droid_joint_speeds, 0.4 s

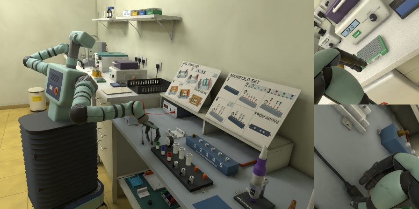R joints -45 57 49 123 68 -76 60, 254 -614 25, -11 -13 -98, 78 -63 0, 22, tips 13 22 104, 18 56 105, 3 57 105. L joints -55 77 93 126 128 -89 43, 326 455 246, 0 0 -100, -100 0 0, 81, tips 13 10 103, 18 -89 104, 3 -90 105. Torso joints 159. Base. Camera -493 -1420 596, 66 69 -32, 73 -68 5

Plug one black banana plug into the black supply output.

[0.04, -0.03, -0.09, -0.03, -0.09, 0.05, -0.02, 0.73, 0.000, -0.003, -0.001, 0.000, 0.003, 0.001, 0.000, 0.000, 0.000, 0.00, 0.00, 0.00, 0.00, 0.00, 0.00, 0.00, 0.00, 0.000, 0.000, 0.000, 0.000, 0.000, 0.000, 0.000, 0.000, 0.000, 0.000, 0.000, 0.000, 0.000]
